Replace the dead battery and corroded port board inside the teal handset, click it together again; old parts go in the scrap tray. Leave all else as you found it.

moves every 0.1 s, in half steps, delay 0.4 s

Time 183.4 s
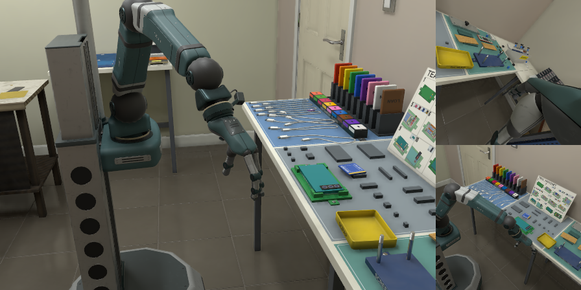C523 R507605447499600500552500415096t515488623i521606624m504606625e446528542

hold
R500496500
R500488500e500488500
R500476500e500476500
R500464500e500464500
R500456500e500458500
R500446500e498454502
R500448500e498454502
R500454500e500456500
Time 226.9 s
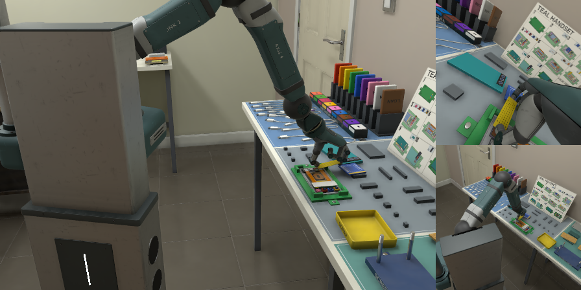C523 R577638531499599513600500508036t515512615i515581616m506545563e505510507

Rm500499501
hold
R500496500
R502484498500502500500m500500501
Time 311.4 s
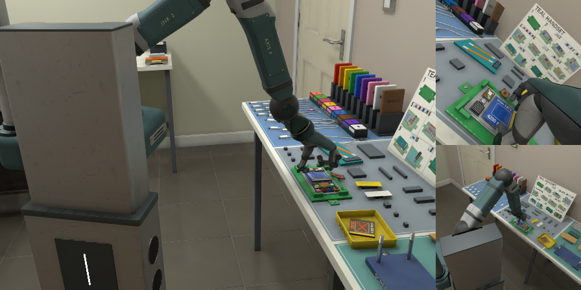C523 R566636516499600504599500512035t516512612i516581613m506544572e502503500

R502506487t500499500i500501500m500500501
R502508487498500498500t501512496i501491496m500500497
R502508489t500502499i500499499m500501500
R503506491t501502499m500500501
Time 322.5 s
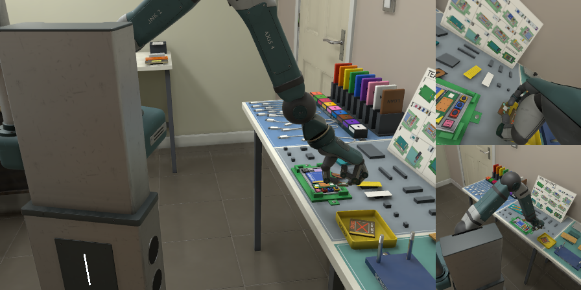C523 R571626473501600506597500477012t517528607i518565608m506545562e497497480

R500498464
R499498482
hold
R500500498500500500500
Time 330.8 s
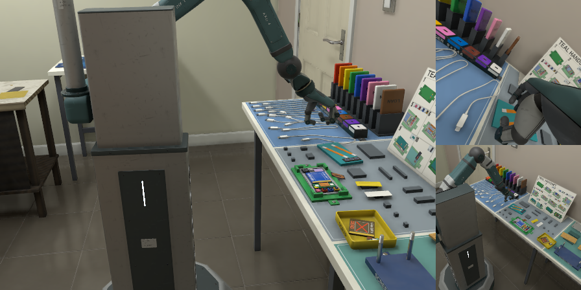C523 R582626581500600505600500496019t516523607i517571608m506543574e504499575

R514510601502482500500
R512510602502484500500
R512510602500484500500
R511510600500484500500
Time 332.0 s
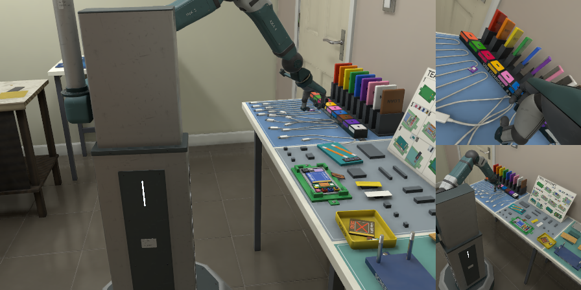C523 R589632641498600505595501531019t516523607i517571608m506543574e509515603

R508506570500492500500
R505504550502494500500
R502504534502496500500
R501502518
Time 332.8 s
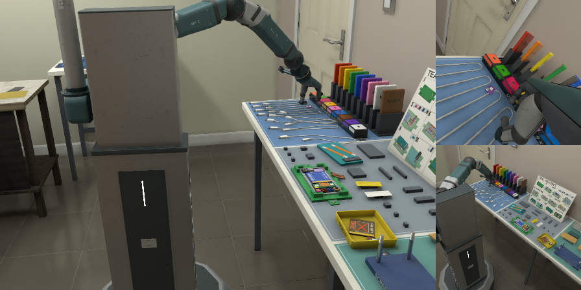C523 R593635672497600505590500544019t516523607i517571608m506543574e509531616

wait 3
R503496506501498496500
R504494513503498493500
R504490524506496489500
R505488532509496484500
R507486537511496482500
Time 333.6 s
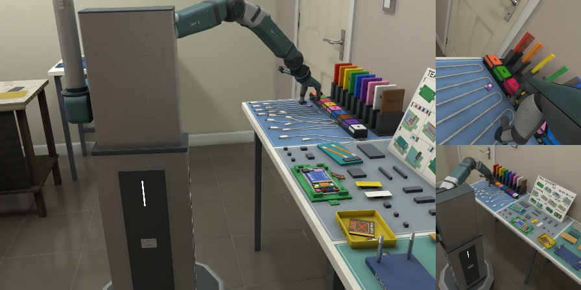C523 R593636672497600506590500545019t516523607i517571608m506543574e509531616

R507486539511496482500
R507484541513496481500
R507484541513496481500
R505486540511496482500
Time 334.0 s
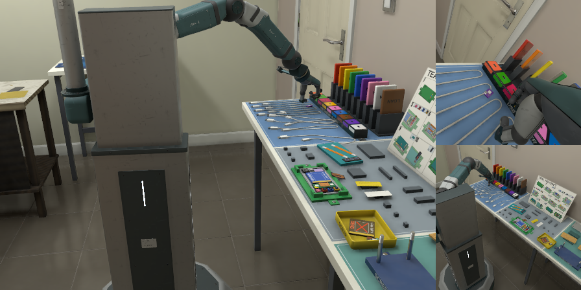C523 R594634677505599510588491547019t516523607i517571608m506543574e509531618

R506488535511496484500
R504492526508498488500
R503494518507498493500
hold
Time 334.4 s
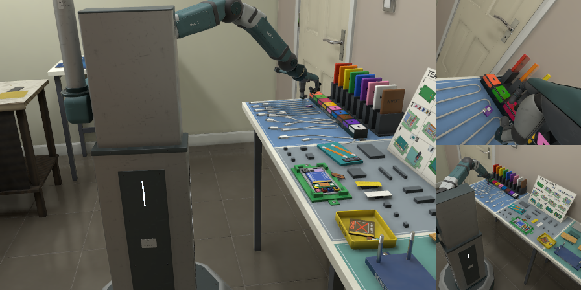C523 R596630685517597518585476548019t516523607i517571608m506543574e507532620

R501498504502500498500
hold
hold
Rt501500500
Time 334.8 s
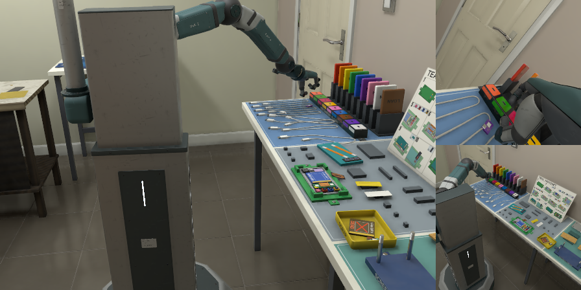C523 R598628691525594525581466548019t516523607i517571608m506543574e507534622

Rt513506503i500507503m500501506
Rt537524500i500528510m498510531
Rt548544490i502553502m497552551
Rt538558475i508560488m498596531
Rt509560466i508544481m500596500
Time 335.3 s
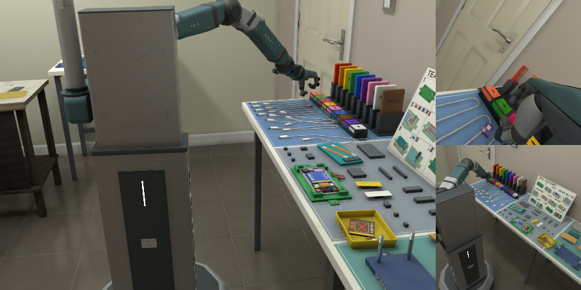C523 R598628692526593525581465547019t517523607i517571608m506543574e507535622

Rt491543471i508518488m502560480
Rt494520484i504505495
Rt497501500i499490509m500501499
Rt497486511i492463524m499465517
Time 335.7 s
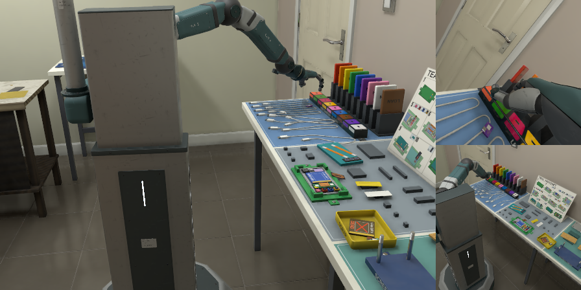C523 R598628692525593525581465547035t570571595i520630608m503611626e507535622

Rt486472515i491428527m500415506
Rt473461510i495421515m502406471
Rt465458497i499445503m502433454
Rt474468494i500475497m502475464
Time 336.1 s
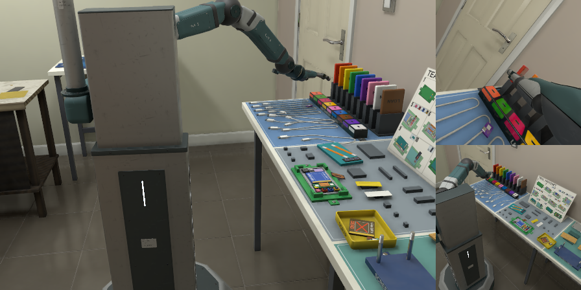C523 R598628692525593525581465547026t563599575i524636605m504646609e507535622

Rt485483494m501495487
Rt493495496i500496499m500498493
R500502500t497498498m500500495
R507510503
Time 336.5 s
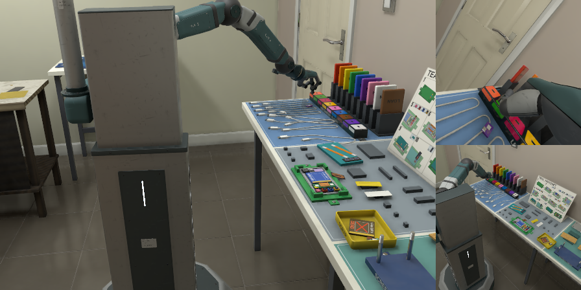C523 R598628692525593525581465547000t533558586i517556627m506546585e507535622

R515520505t499498499i501497499
R519530507t499499499
R519534507t499499499
R513532504
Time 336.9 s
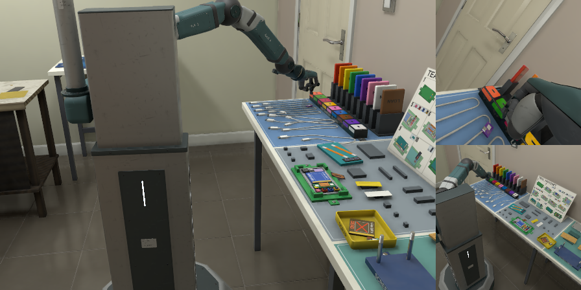C523 R598628692526593525581465547000t522546581i517551625m506543575e507535622

R506526501
R502514500
R500506500500500500500
hold
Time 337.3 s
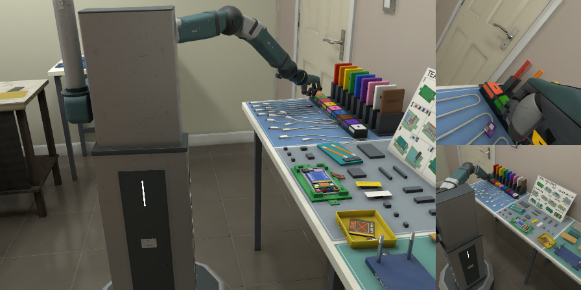C523 R602635693525593525581465547000t521544580i518548625m506544575e508543622

hold
R500506500
R500514498
R498518498
R498516498
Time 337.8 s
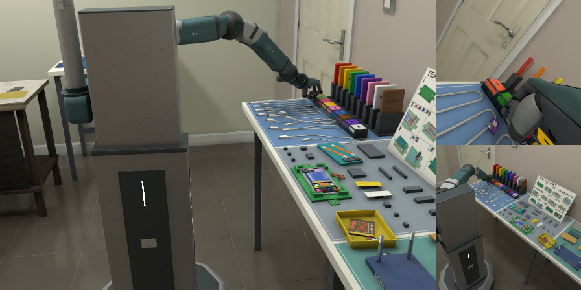C523 R602637694526593525581465547000t521544580i518548625m506544575e509547623

R491510497
R487504494
R483500493
R483500493
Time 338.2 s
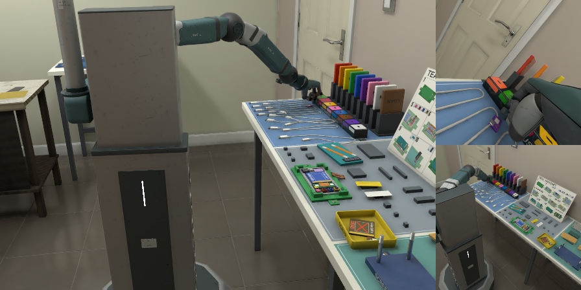C523 R602640693526593525581465547000t521544580i518548625m506544575e509549623

R483498495
R485498496
R494490499
R500480500498500502500
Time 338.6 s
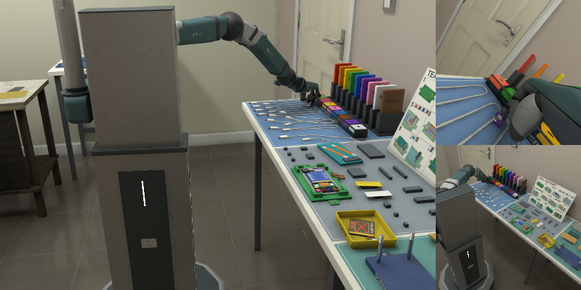C523 R600641692526593525581465547000t521544580i518548625m506544575e509547623

R500478500495500507500
R496480501492500510500
R492480499488498514500
R490480500485500521500
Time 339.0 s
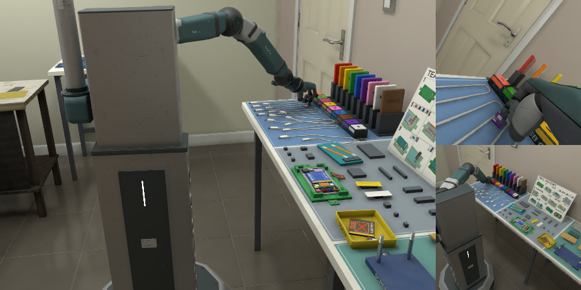C523 R597640691525593525581465547000t521544580i518548625m506544575e508544623

R488480500484500523500
R486480498484500523500
R487482498485498519500
R490484500489500516500
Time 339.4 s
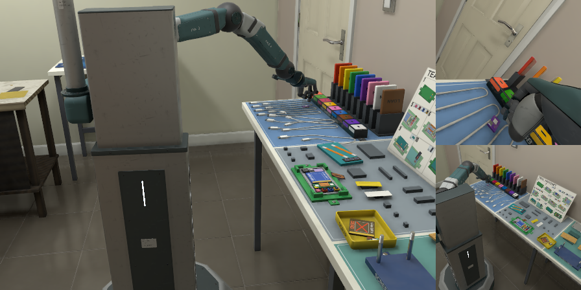C523 R596636691519596521583473550000t521544580i518548625m506544575e508540623

R492488499492500512500
R494492499493500509500
hold
hold
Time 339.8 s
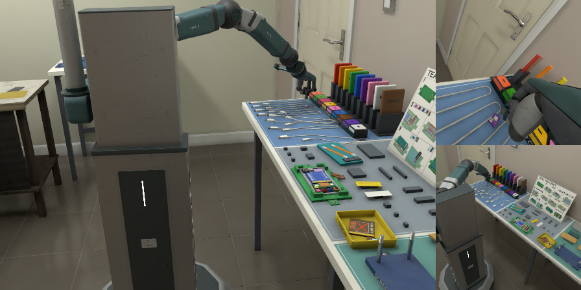C523 R593632691504599510585492552000t521544580i518548625m506544575e507537623

hold
Rt500500502i499503501
Rt500499515i498517504
Rt497483537i497536504
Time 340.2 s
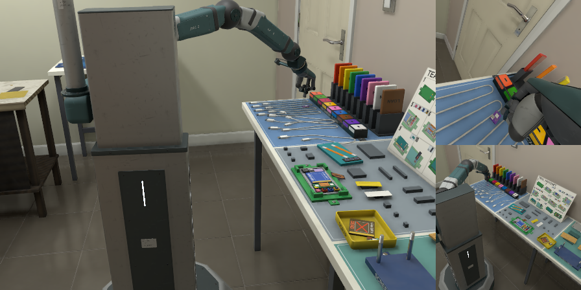C523 R591630690497600505585500552000t521544580i518548625m506544575e507538623

Rt495455541i498546500
Rt495448528i500541496
hold
Rt499480498
Rt500492498i500505498
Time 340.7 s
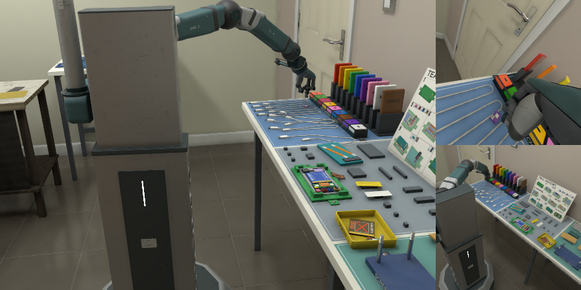C523 R591631690497600505585500552000t521543596i516564628m506544575e507538623

hold
hold
hold
hold
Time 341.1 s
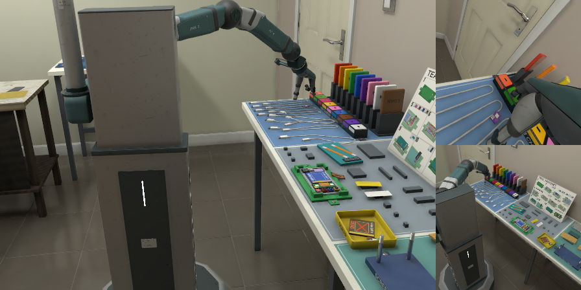C523 R591631690497600505585500552066t516492624i515603625m506544575e507538623

R506504499t500512501i500489500
R510510496
R511514496500502500500t500513500i500490499
R510510498t500510496i500490488
R506506499t499512490i500488482
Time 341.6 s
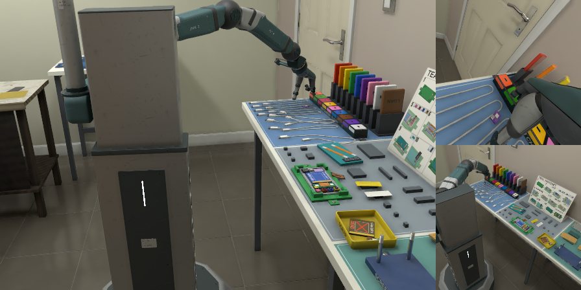C523 R591631690497600505585500552070t516488623i515601625m506544575e507538623

R502504500t500513483i501489484
R500514500t500510486i501491492
R500526500t501510491i501497498
R500532500t500503497i500495500
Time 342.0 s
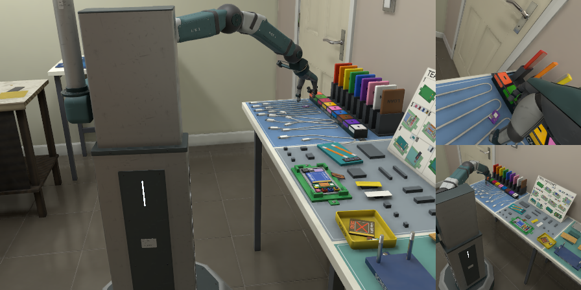C523 R594633690497600505586500551044t516505622i515584620m506544575e508542623

R500528500t500505499i500497500
R500516500t500501499i500498499m500500499
R500506500t501505499i501495498m500500497
R500500500t500499500i500498500m500500499
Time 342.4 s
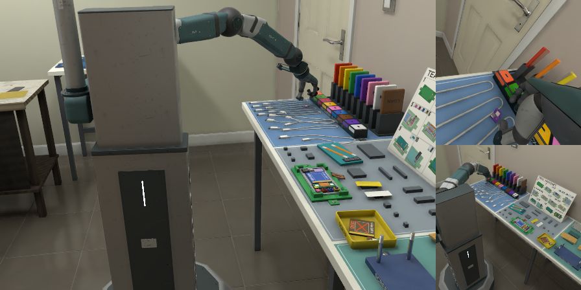C523 R594637690497600505586500552025t516518607i517574608m506544575e508544623

Rt500502499i500496499m500500499
Rt500499500i499504501m500500502
R498510500
R498520500t500499501
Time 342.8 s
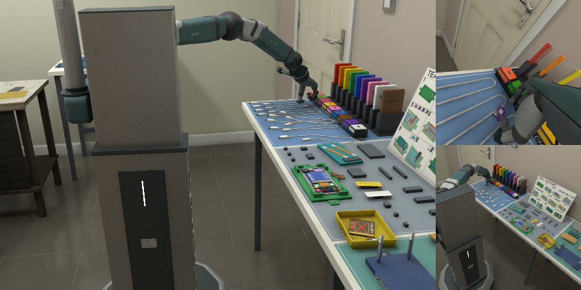C523 R594640690497600505586500552020t517522606i517570606m506544573e508547623

R498524500
R500524498
R502522498
R504518497t501506500i501495501
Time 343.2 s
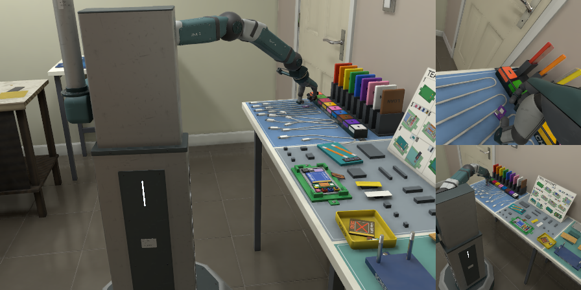C523 R593641690497600505586500552021t516522606i517572607m506544574e508548623

Rt501512500i501489501
R504516497i501489501
Rt500508500i500495500
Rt500498500i500499499
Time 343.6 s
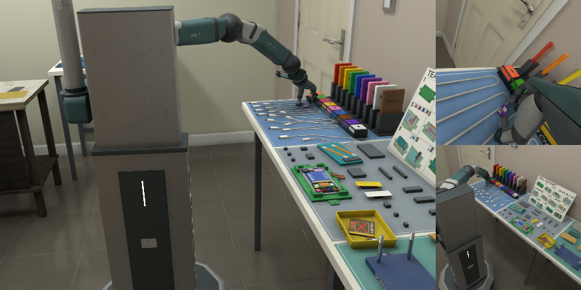C523 R593643690500600506585497552021t516521607i517571607m506544575e508549623

Rt500497499i500497498m500500498
R500504500t501499499i501495498m500500497
Rt501502498i501494498m500500497
R498502500t500504499m500500497
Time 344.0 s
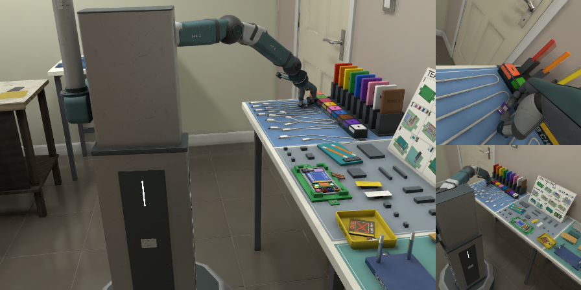C523 R594644689499600506585498552003t517533606i518559608m506544575e508551623

Rt500502500i499500500m500500497
R498498502t500500501i499503502m500500497
R500494500m500500497
R500486500t499501501i499504502m500500505
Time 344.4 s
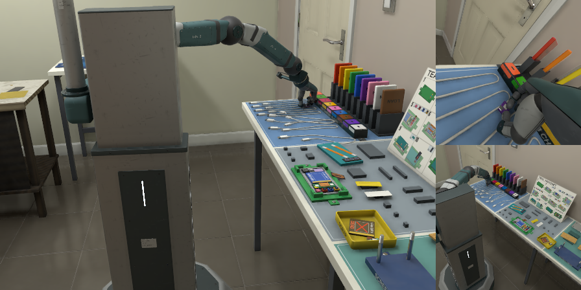C523 R594645689498600505586499552001t518533605i519555606m506544571e509551623

R500478500t500501501
R500474500
R500476500
R500480500
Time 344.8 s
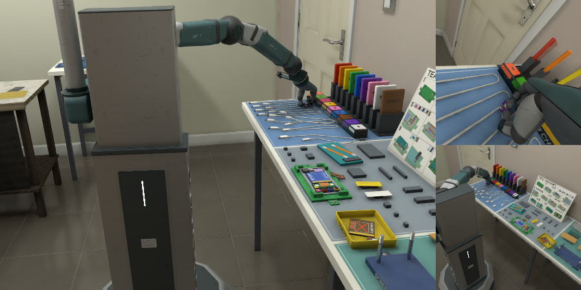C523 R594644689497600505586500551001t518534605i519557607m506544568e508551623

R500488500
hold
hold
R500506502t499494500i499506500
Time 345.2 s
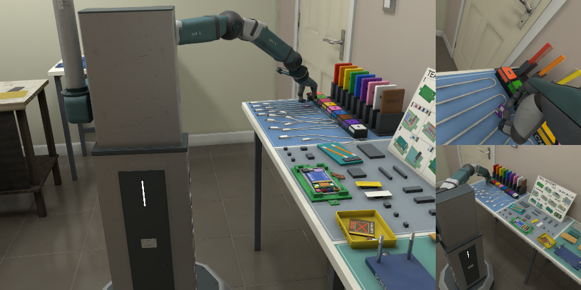C523 R594639690497600505586500552002t518535606i518559608m506544574e508547623

R500512502498500502500t499489500i499512500
R502516502t499490501
R502512502t499492502
Rt500497500
R500504500t500498499i499502500
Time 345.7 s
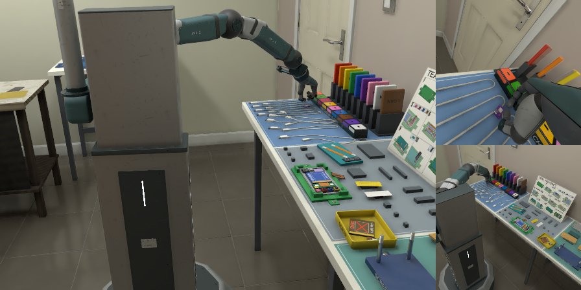C523 R594638690497600505586500552003t518534606i518560608m506544574e508546623

R500508502i499502500
R500514500
R502518500
R502520500i499503500
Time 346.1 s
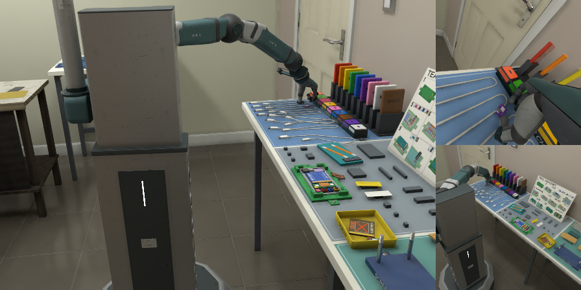C523 R594641690496600505586501552019t517523608i517570608m506544574e508549623

R502524500
R502528500i499505501
R502526498
Ri499506502
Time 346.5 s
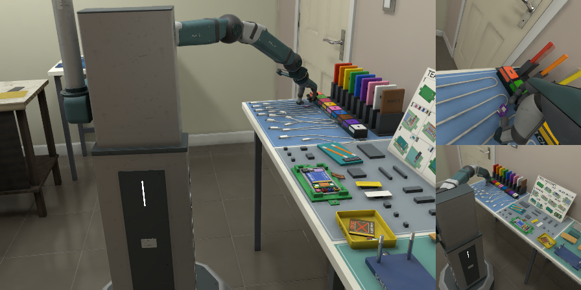C523 R594641690498600505585499552019t517522606i517569607m506544574e508550623

Ri499506502
hold
R504518499i498507502
R504506499
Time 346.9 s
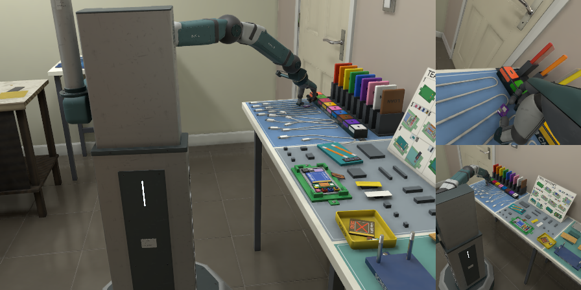C523 R594642690500600507585496552019t517522606i517569606m506544574e508550623

R504492499
R504478499501504504500i498507501
R504468499507504495500
R500466500510502488500
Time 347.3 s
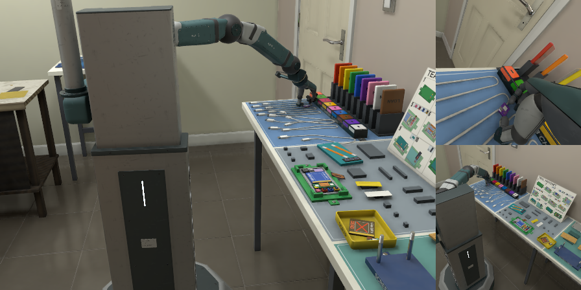C523 R594643690501600507585496553019t517522606i517570607m506544574e508550623

R496468503511500484500
R496470501515500481500i501496499
R496472499515500479500i501495499
R498474498515500481500i501495499
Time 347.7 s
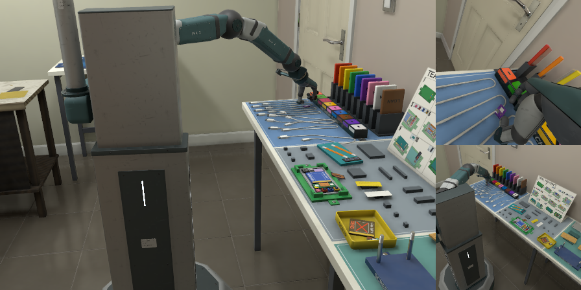C523 R594639690502600508585494552022t517522606i516575609m506544574e508545623

R498476500513500481500
R498480500510500486500
R498488498507500491500
R500494500
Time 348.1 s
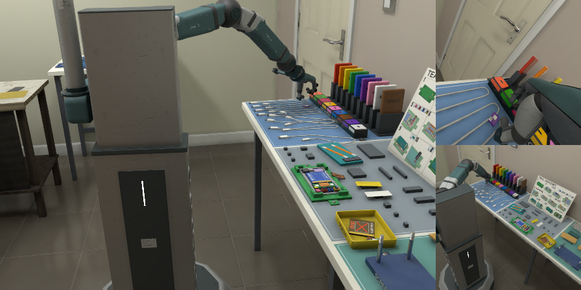C523 R594633690515597518584478550022t517522606i516574608m506544574e507535622

hold
hold
hold
Rt504502501i500503502m500500501
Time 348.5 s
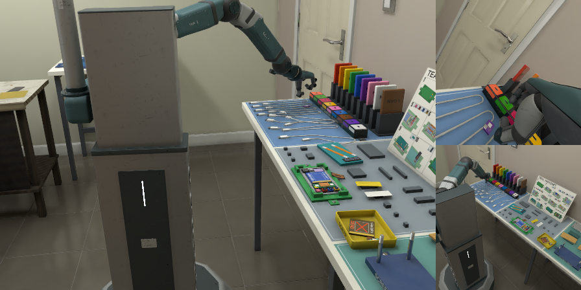C523 R594629691525594525581466548021t517522606i517572608m506544574e506531622

Rt525515503i499518508m499499515
R500500498t544534497i501546505m498529546
Rt546552483i504558494m497581545
Rt525560470i510551482m499603516
Rt498554468m500580487
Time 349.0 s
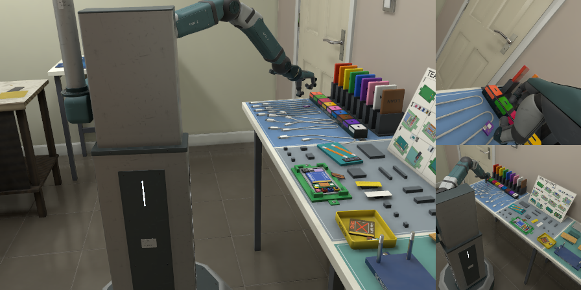C523 R594628691525593525581465548020t519523607i517573609m506544575e506531622

Rt488534478i506512490m501535481
R498500502t491513491i501500501m501507493
Rt496495506i494477519m500480511
Rt494479513i491445530m499433515
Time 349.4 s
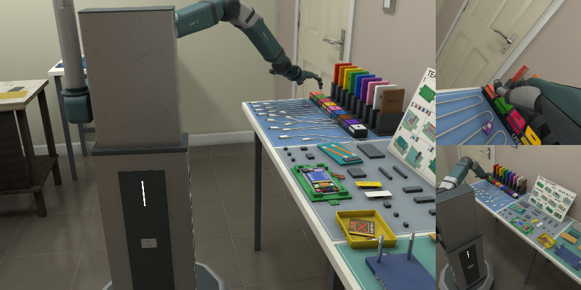C523 R594628690525593525581465548038t571579589i522636604m504629621e506531622

Rt484465514i493419523m501404483
Rt471457504i497431509m502421458
Rt469461494i500459499m503461456
Rt479476493i500486497
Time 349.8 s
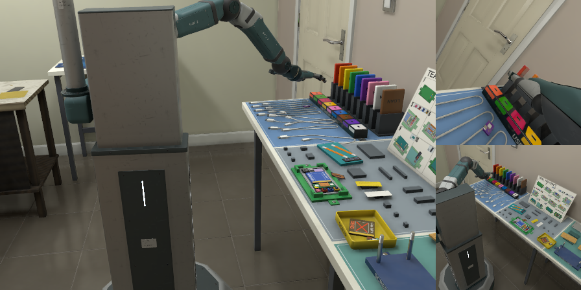C523 R594628691525593525581465548019t559599578i522630610m504635616e506531622

Rt488486497i500494498m500498493
Rt496497497m500500494
R504504501t498498499i500497499
R513514504t499499498m500500497
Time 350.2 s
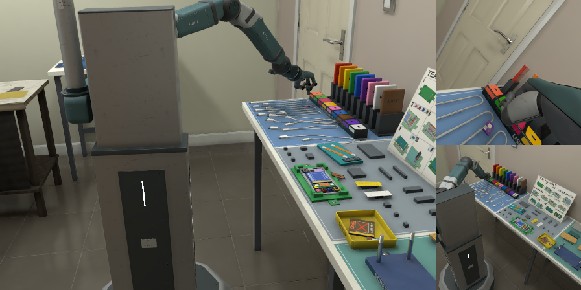C523 R594628691525593525581465548000t530553585i517553626m506544581e506531622

R519526505
R521534506t499500498
R517532505t499501499
R509528503
